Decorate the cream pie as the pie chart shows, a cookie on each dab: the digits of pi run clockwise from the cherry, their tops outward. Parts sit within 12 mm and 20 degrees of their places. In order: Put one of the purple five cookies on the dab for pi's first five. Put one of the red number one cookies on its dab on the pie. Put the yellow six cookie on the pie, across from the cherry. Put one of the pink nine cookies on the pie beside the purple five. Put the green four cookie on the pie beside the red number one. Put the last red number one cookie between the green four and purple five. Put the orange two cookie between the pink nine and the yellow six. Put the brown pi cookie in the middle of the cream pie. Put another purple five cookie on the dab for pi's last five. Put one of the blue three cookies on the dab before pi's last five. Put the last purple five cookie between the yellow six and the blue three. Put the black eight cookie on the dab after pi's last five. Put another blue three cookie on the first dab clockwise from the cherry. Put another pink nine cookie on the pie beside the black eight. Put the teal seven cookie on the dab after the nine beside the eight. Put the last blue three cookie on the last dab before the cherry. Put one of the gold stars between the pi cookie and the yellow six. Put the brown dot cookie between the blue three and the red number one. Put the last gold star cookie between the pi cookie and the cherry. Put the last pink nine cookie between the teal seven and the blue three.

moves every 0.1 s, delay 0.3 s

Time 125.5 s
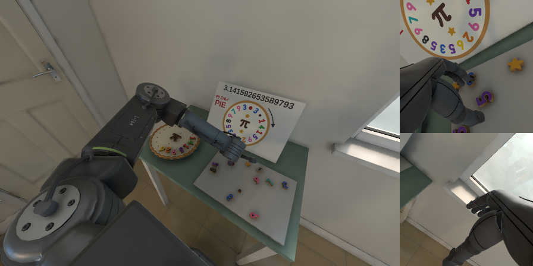C543 R636563283500600500556500583080t513490603i518589604m503590605r489590602l476588586e621527188 L540632347500600500476500403054t513494605i520428605m505427605r491466555l482467550e468554341

hold
hold
hold
L498499501
hold
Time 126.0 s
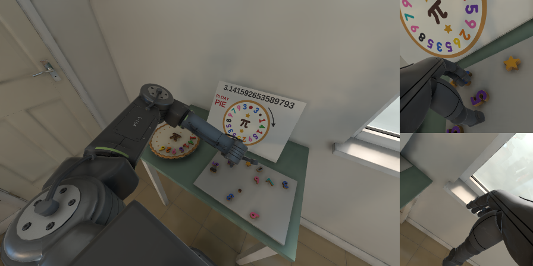C543 R636562283500600500556500583080t513490603i518589604m503590605r489590602l476588586e621527188 L540633347500600500477500403054t513494605i520428605m505427606r491466555l482467550e469554341

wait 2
L498501500t500498500i500503500m500503500
L498503500t500492500i500509500m500509500
L498504500t500488500i500512500m500512500
L499504500t500489500i500507500m500508500
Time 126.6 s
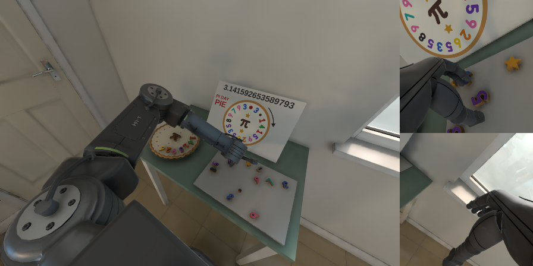C543 R636562283500600500556500583080t513490603i518589604m503590605r489590602l476588586e621527188 L540633347500600500477500403054t513494605i520428605m505427606r491466555l482467550e469554341

L499504500t500496499i500502500m500502499
L499503500t500501500i500502500m500502500
L499503500t500501500i500501500
L499504500t500494499i500503499m500504499l500500499
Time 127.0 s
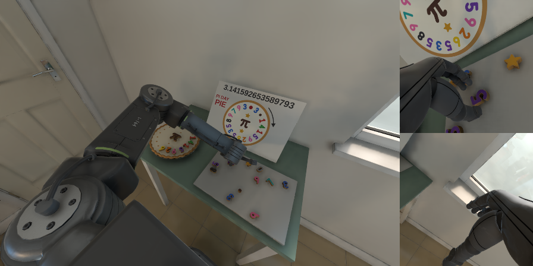C543 R636562283500600500556500583080t513490603i518589604m503590605r489590602l476588586e621527188 L540634348500600500477500403032t513483605i520438605m505438606r491466555l482467550e469555341

L499506500t500498500i500502500m500502500l500501500
L499508499t500498500i500501500m500502500
L499508499t500495499i500503500m500503499r500500499l500500499
L499506499t500498500i500501500m500501500r500500501l501500500
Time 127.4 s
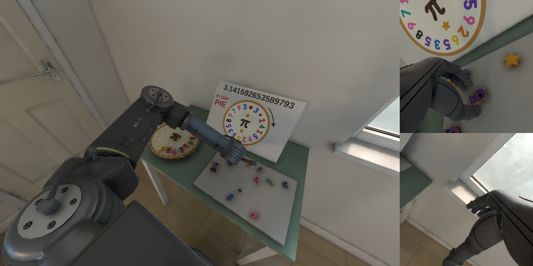C543 R636562283500600500556500583080t513490603i518589604m503590605r489590602l476588586e621527188 L540635348499600500477500403031t513483604i520440605m505440605r491466555l482467550e469556341

L499503500t500501500i500499500m500499500
Lt500503501r500500501l500500501
Li500499500
hold
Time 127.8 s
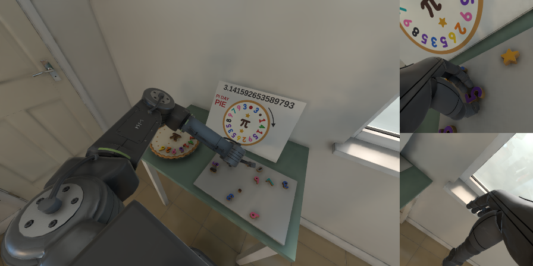C543 R636562283500600500556500583080t513490603i518589604m503590605r489590602l476588586e621527188 L540638348499600500477500403023t513478604i520442605m505443604r492466555l482467549e469558341

hold
Lt500494500i500504500m500504500
hold
Lt500494500i500504500m500505500
Lt500495500i500504500m500505500
Li500504500m500504500
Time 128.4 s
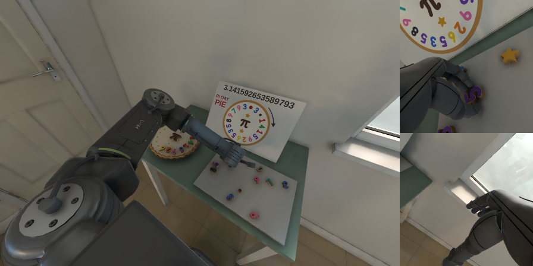C543 R636562283500600500556500583080t513490603i518589604m503590605r489590602l476588586e621527188 L540638348500600500477500403024t513479605i520442605m505443605r492466556l482467550e469558341

Lt500499500i500502500m500501500
Lt500495498m500501499r500500499l500500499
Lt500493498r500500497l501500498
L498495500t500492498i499502499m500503499
